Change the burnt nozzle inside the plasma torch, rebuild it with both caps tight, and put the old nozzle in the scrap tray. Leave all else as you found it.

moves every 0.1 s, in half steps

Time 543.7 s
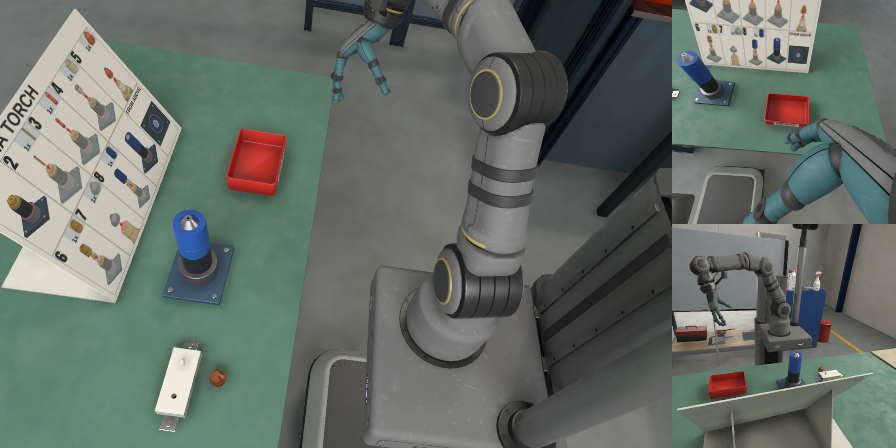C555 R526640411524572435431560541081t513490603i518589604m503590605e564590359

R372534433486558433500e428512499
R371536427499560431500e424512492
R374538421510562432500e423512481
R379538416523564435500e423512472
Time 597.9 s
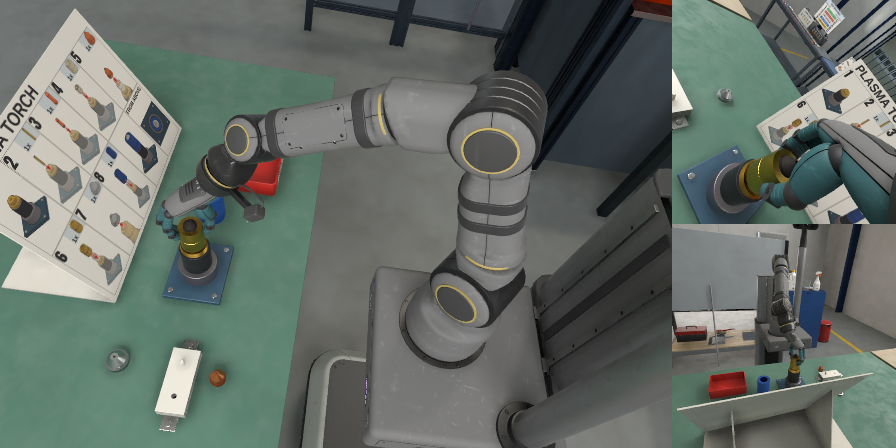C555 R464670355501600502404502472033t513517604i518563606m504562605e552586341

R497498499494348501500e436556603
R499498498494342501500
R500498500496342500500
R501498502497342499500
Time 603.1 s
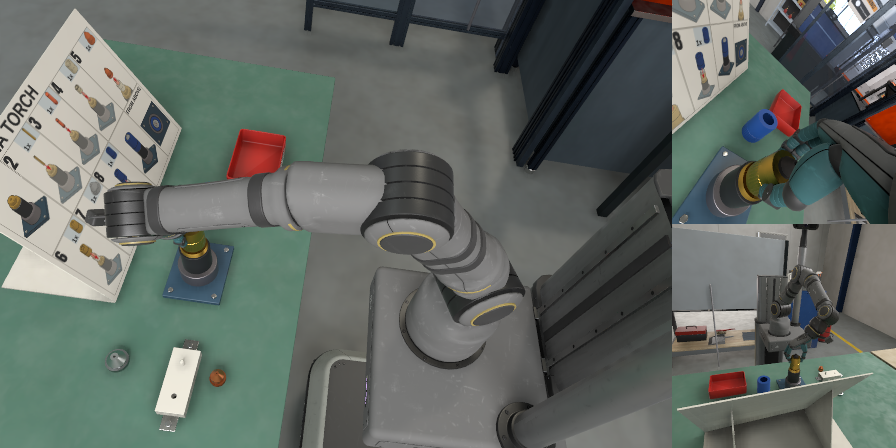C555 R463669356500600499522501598033t513516604i518561605m503561605e533594321

R500500500500340500500t500517496
R502500499500340500500m501496499
R502500499500350500500
R502500499499374503500
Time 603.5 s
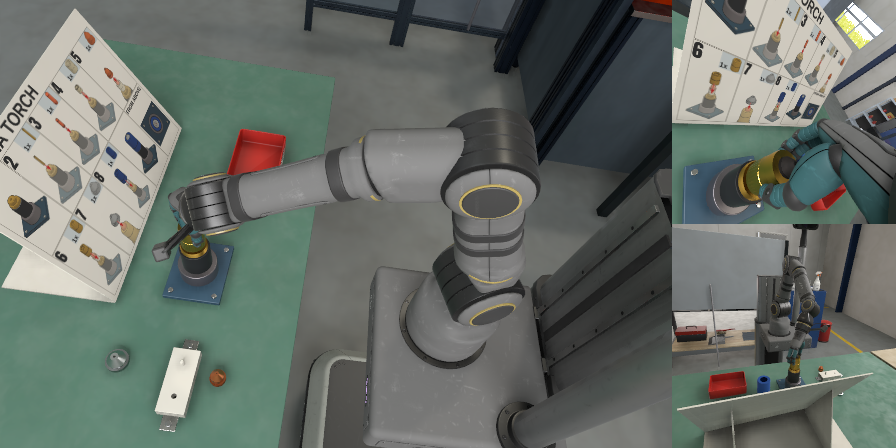C555 R463670355501600499437501578033t513517604i518562606m503561605e550585327

R502500499499400503500
R500500500499418503500
R501500502500424500500e511498530
R501500502500426500500i499487497m500493498
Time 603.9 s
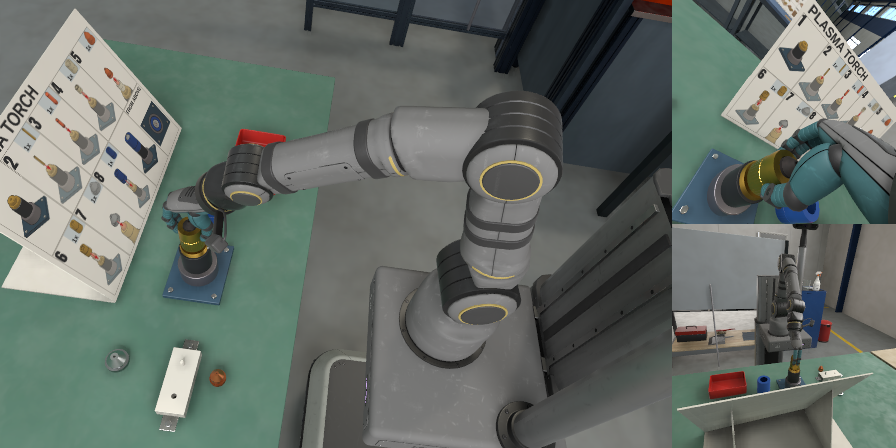C555 R464669355501600500406501535033t512517604i518563606m503562605e555584332

R499500503500424500500
R499500503498422501500e494506546
R498498501496420502500
R498498501496402500500
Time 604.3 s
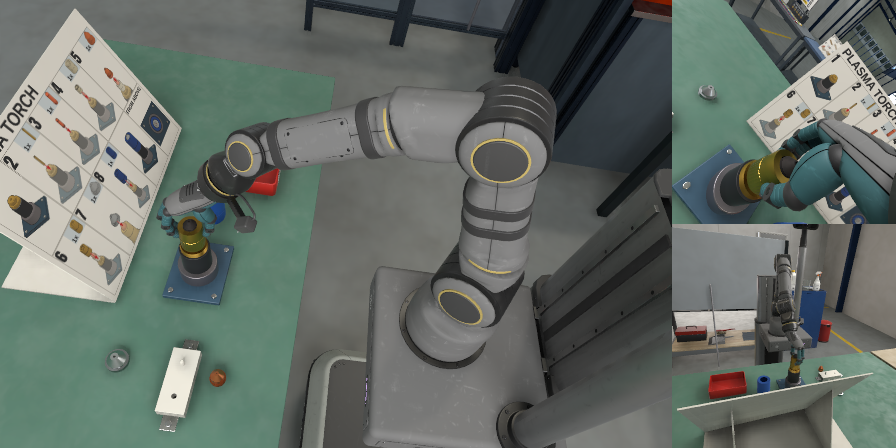C555 R464669355501600502400501493032t513517604i518563605m503562605e554584338

R498498501496378500500
R498498501496356500500
R498498501494346501500
R498498501496342500500
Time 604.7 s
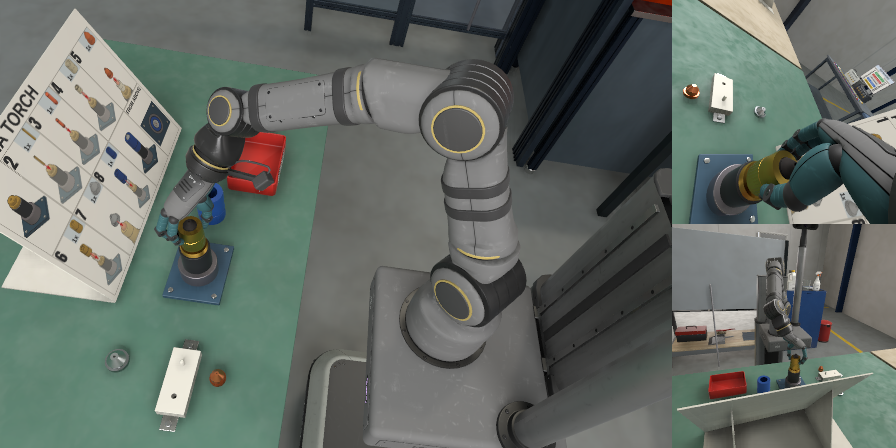C555 R464669355500600501432501427033t512516604i518561605m503561605e546590351

R501498502497342499500
R501500502497342499500
R499500503499342498500
R499500503499356498500
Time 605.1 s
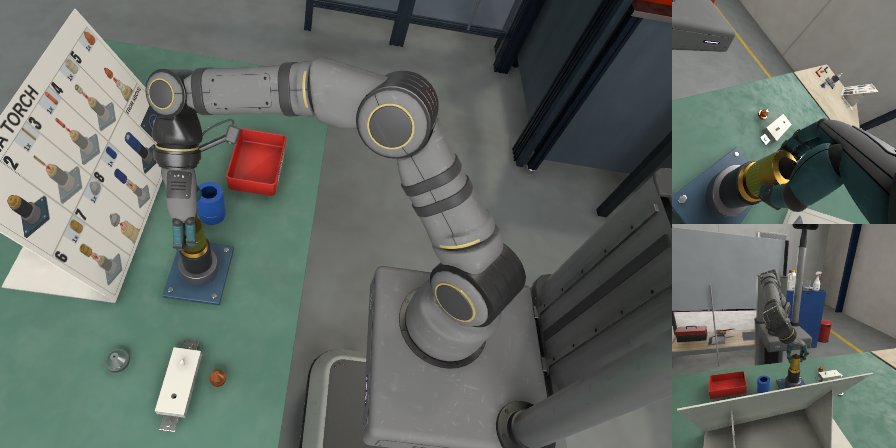C555 R464669355499600501515501401033t513516604i518561605m503561605e530605360

R498500501499374498500t501515497i500490498m501496499
R500498500499430498500t500506499i500496499m500498499
R500500500499490498500t500499500i499500500m500501500
R500498500499558498500t499499500i499501500
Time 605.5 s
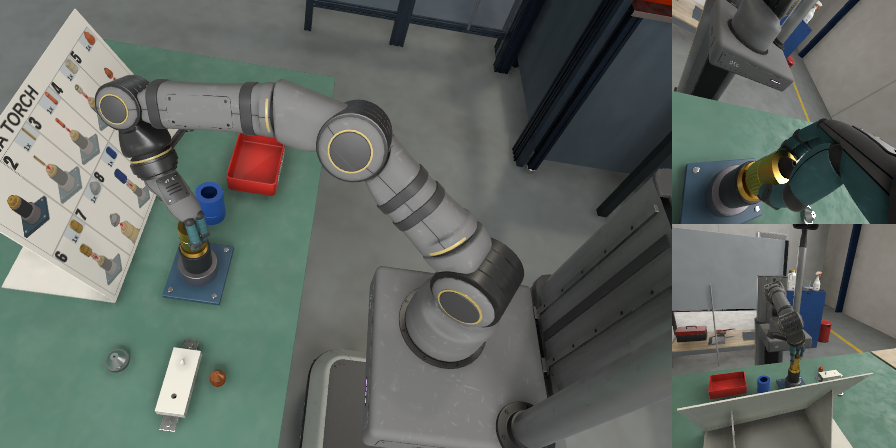C555 R463669355500600500560500420034t514515604i518562605m503561605e521614359

R500498500499608498500t499498500i500502500m500502500
R500498500499638498500t500498500i500502500m500502500
R501498502499652498500t500496500i500505500m500505500
R501498502500656500500t500495500i500505500m500506500
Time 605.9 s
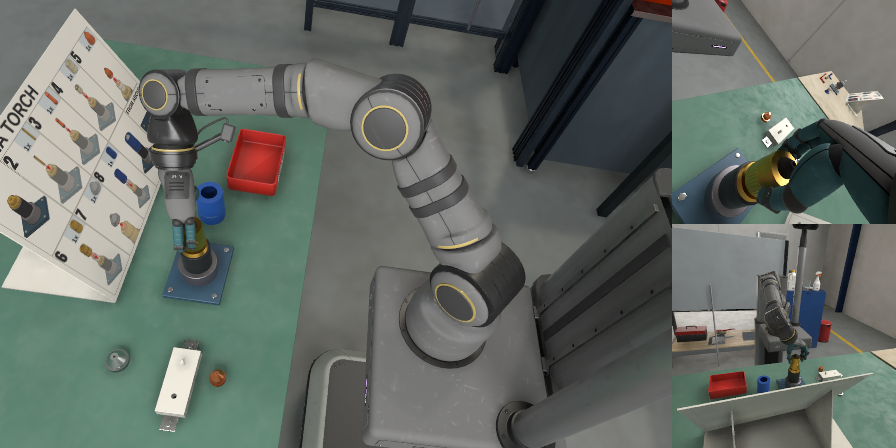C555 R463669355500600500498500400040t513512604i518565605m503564605e533603360

R501498502500658500500t500496500
R501500502500660500500t500498500i500502500
R502500504500658500500m500502500
R502500504498646501500
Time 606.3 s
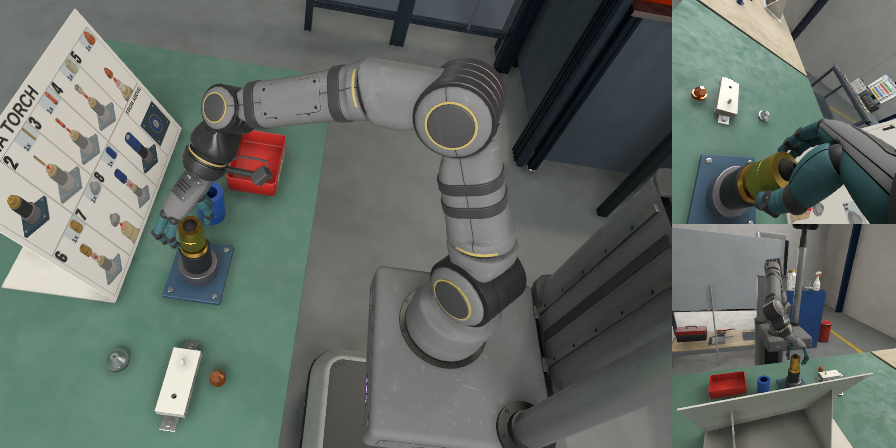C555 R463669355501600501422501438048t512509604i518569605m503569605e548589349

R502500504499630503500
R502500504501616502500
R501498502501600502500
R497496499501586502500
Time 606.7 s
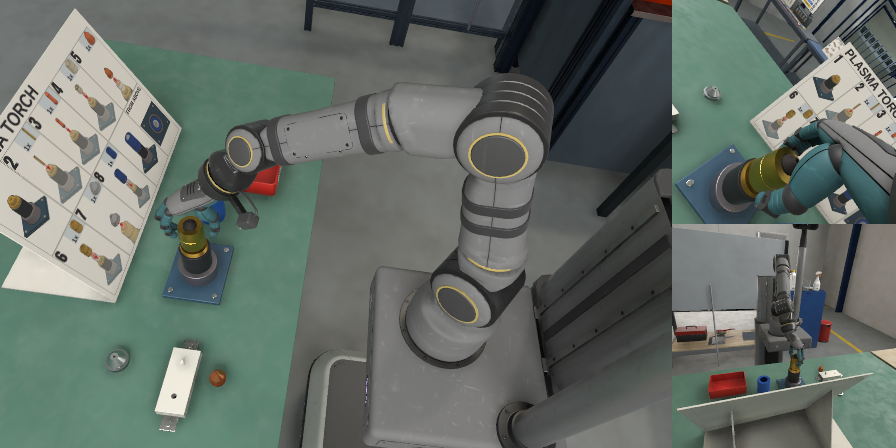C555 R464670356502600500400502502048t512508604i518569605m503570605e554584337

R496494500499578503500e504496460
R496496500501574502500
R497496499501580502500
R496496502503590501500
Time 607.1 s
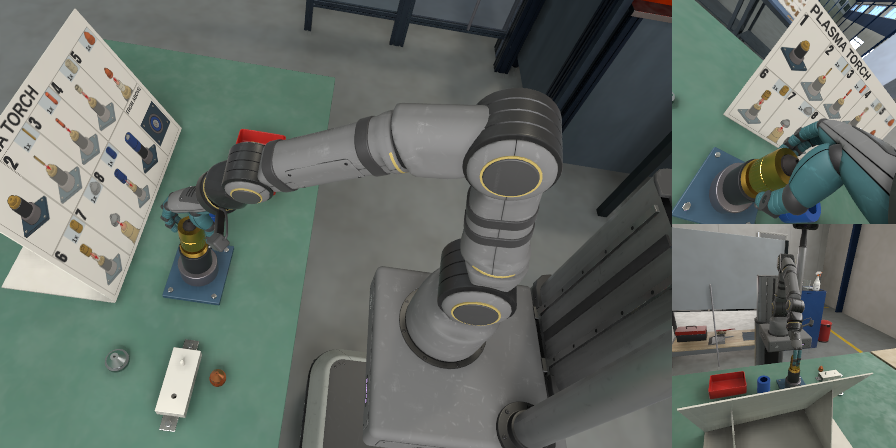C555 R464670355502600499410502543048t512508604i518569605m503570605e555584332

R497496504504598503500
R496496505504612503500e449514470
R496498505504630503500
R497498504503644501500
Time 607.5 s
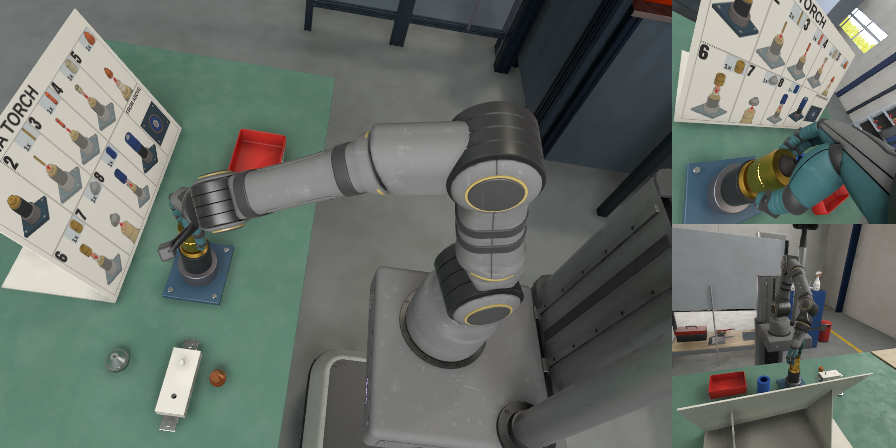C555 R464669355500600499450501587048t512508604i518569605m503570605e548586327

R498498501504654498500
R502500499502656499500
R501502497501658497500
R502502495499642498500t500506500i500495500m501495501
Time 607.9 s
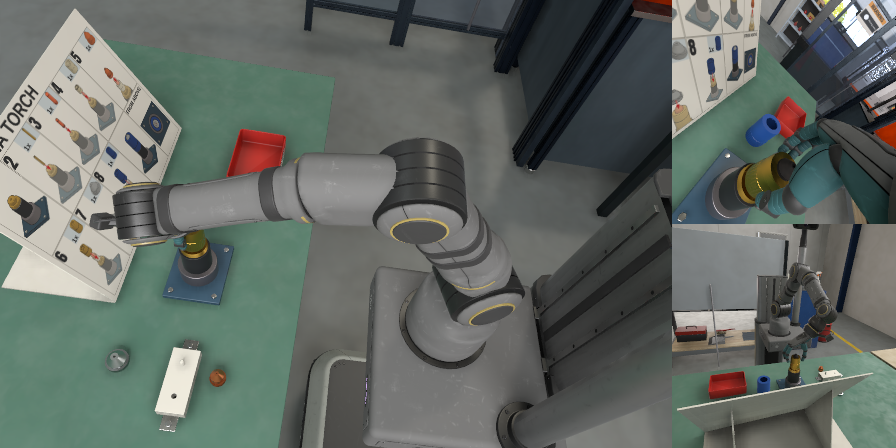C555 R463669356499600500534500594048t512508604i518569605m503570605e531595322

R501502497499614498500
R500502496499578498500i500495500
R502502499t500504500i500495500m500495500
R500502500499518498500t500504500i500495500m500494500
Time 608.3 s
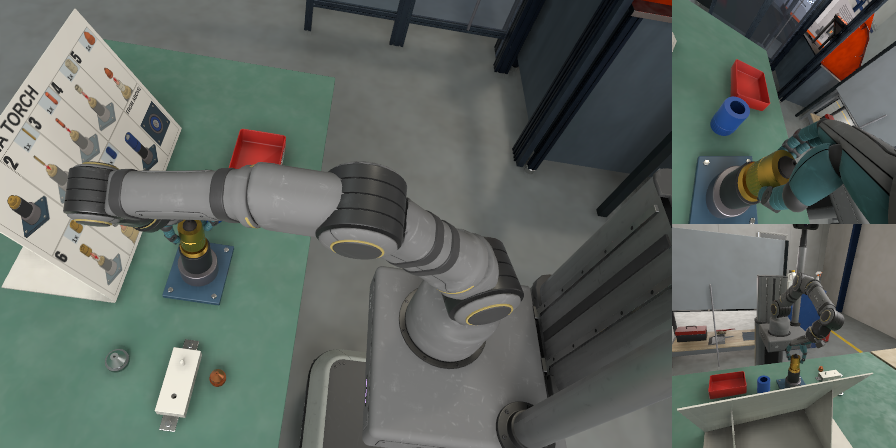C555 R463669355500600501577500564038t512514604i518564605m504564606e520604323

Rt500504500i500499500
R500500500t501500500i500499500m500499500
Rt501507499i500495499m500498499
R500500500498496501500t501513498i500490498m500496498
R500500500498474501500
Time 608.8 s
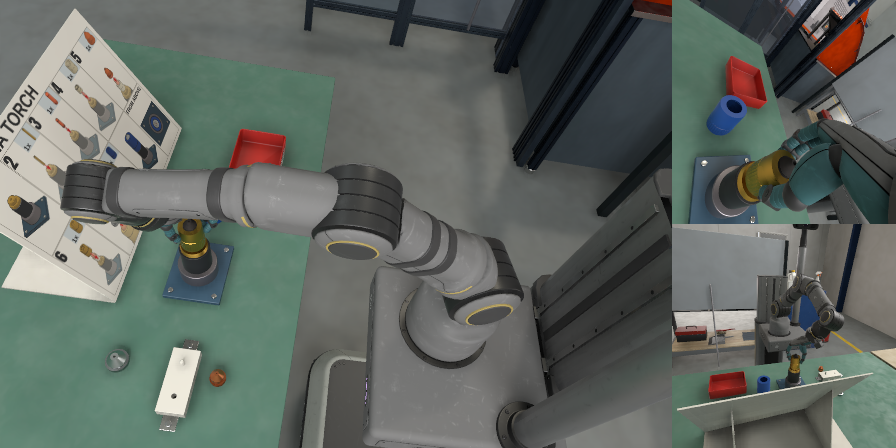C555 R464669355500600500579500562034t513515604i518562605m504562605e520605324

R500500500500444500500t501513497i499490498m500495498
R500498500500404500500m500495499
R500498500500372500500t500514497i499489498
R501498502500352500500t500515497m500494499
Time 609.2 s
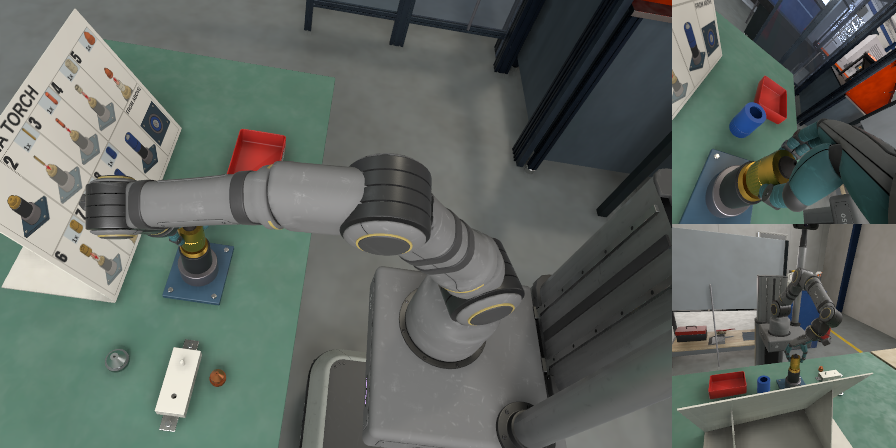C555 R463669356500600500545500589033t513516604i517562605m503561605e528597322

R500498500500344500500t500517496i500488497
R500500500500342500500t501518496i500488497
R502500499500344500500
R502498499500362500500
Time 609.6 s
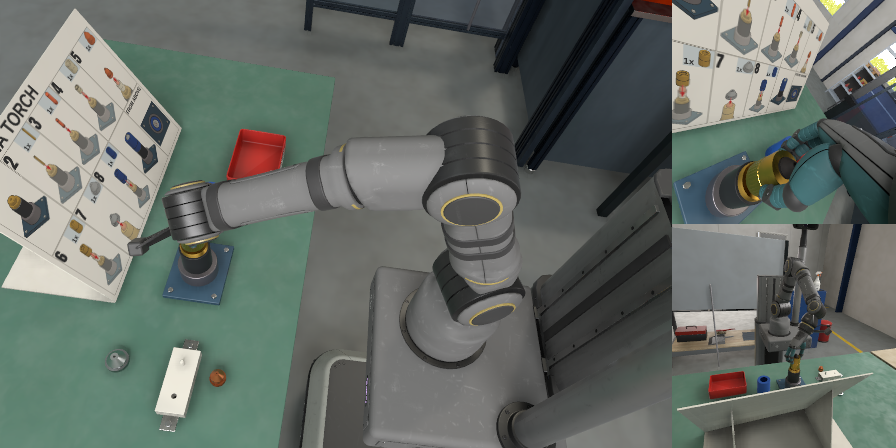C555 R463669356500600499459501591033t513516604i518561605m503561605e546586326

R502500499500384500500
R502500499500400500500
R502500499498410501500
R501500502498418501500t500516497i499486497m501493498
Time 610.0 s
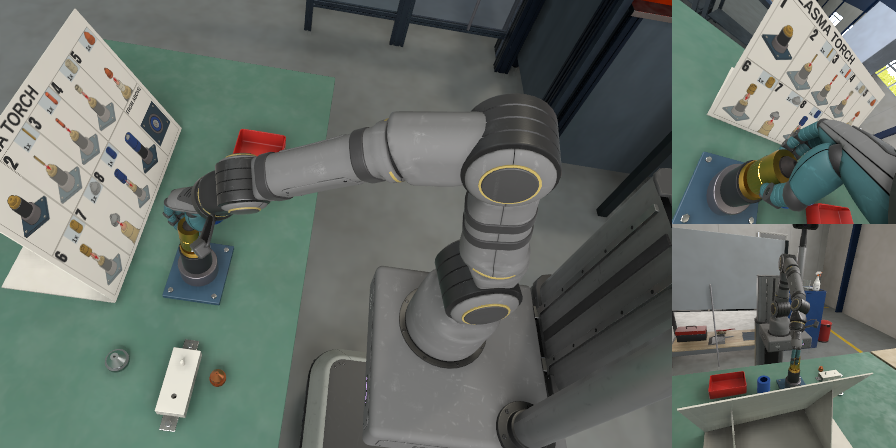C555 R464669355501600500413501550032t513517604i518563605m503562606e554584330

R501500502499424503500e508500529
R499500503501428502500
R501500502500424500500e497506542
R500500500497408499500
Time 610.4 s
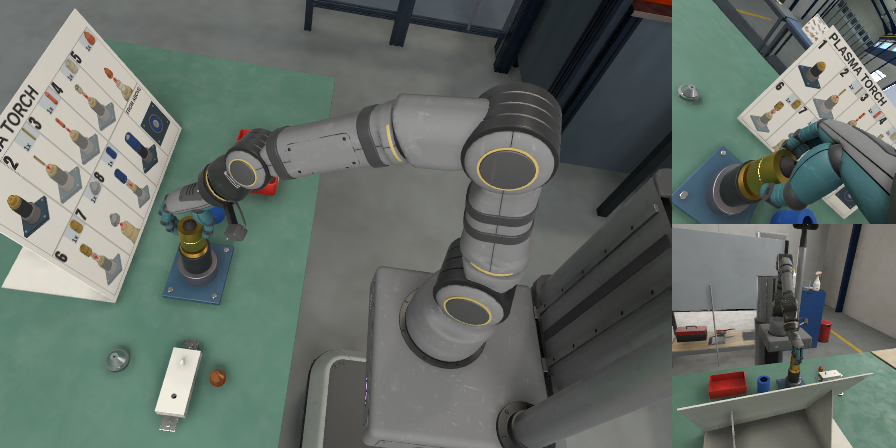C555 R464669355501600502400501510033t513517604i518563605m503562605e555584335

R498500501496388500500
R498498501494370501500
R498498501495354503500
R498498501494346501500e429562603
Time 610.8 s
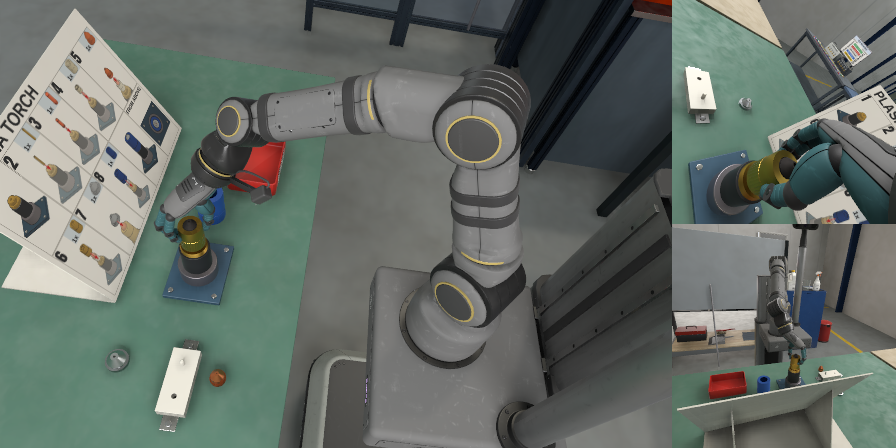C555 R464669355501600502417502445033t512516605i518562605m503561605e549588346

R500498500496342500500
R501498502496342500500
R501500502497342499500t501519496i500489498
R499500503497342499500
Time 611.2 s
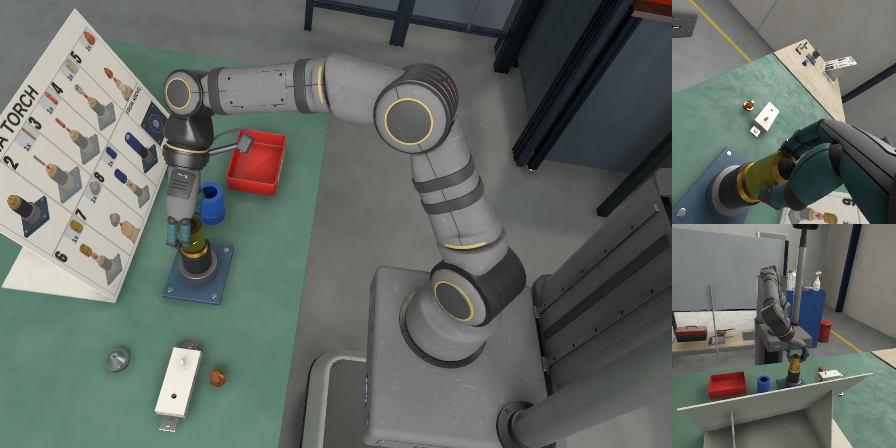C555 R463669355499600501480501402033t512515605i518561605m503560605e535601360

R499500503499342498500
R499500503498358496500
R501498502500382496500
R500496500501420497500
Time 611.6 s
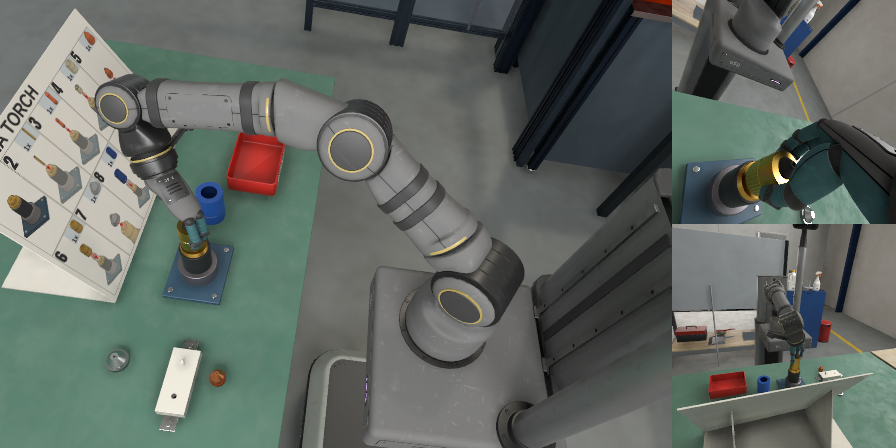C555 R463669355499600500567500426033t512516605i518561606m504561605e520615358

R500492500
R500492500499482498500
R501494502
hold
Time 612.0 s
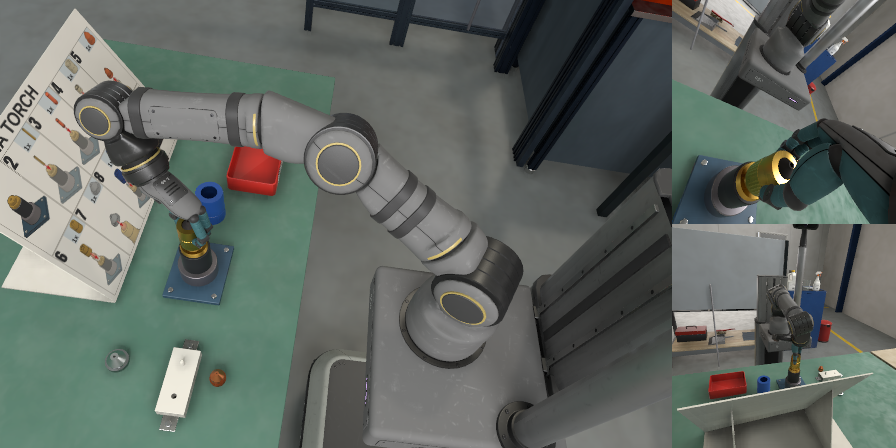C555 R463668355500600500580500440033t512516605i518561606m504561605e517617355

hold
hold
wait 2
R501498502
R501496502
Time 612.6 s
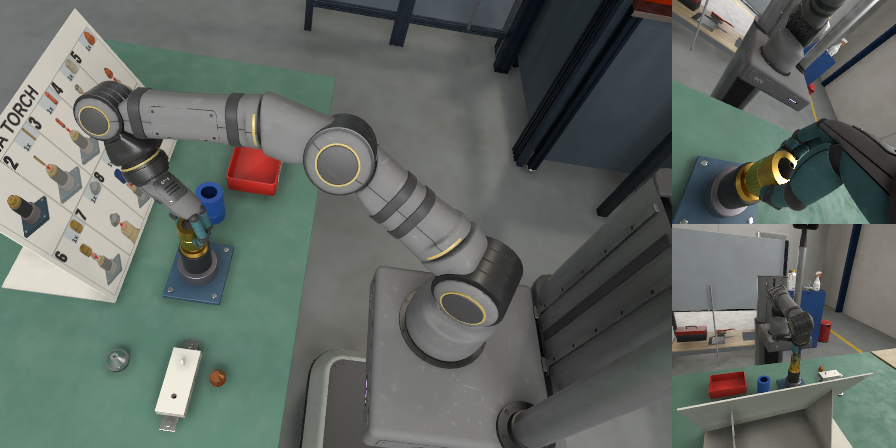C555 R463668355500600500580500440033t512516605i518561606m504561605e517618355

hold
hold
Rt503518495
hold
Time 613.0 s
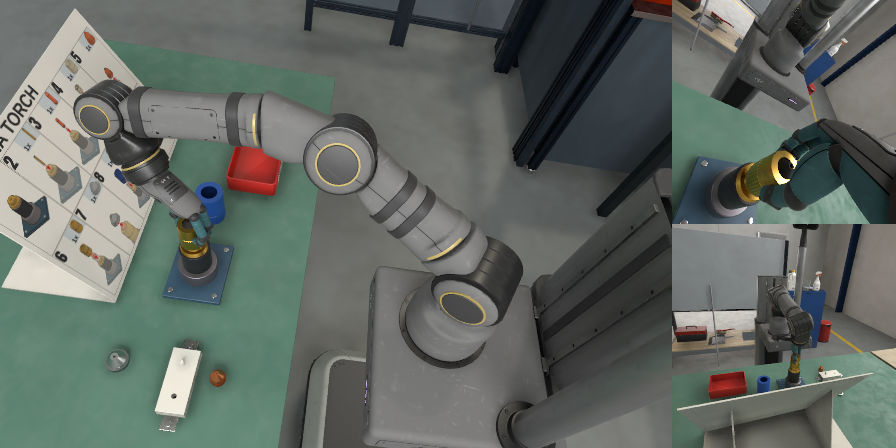C555 R464668356500600500580499440033t512516605i518561606m504561605e517618356

hold
R500490500500512500500
R500478500500526500500
R500458500500550500500
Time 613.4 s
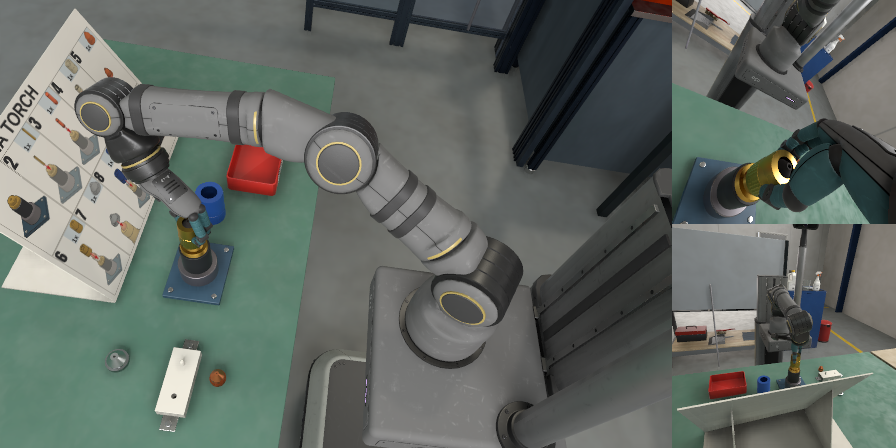C555 R463667355500600500577500436033t513516604i518561606m504561605e518617356

R501440502500572500500t501518496i498488497
R501426502500590500500
R501418502500598500500
R503426501500590500500
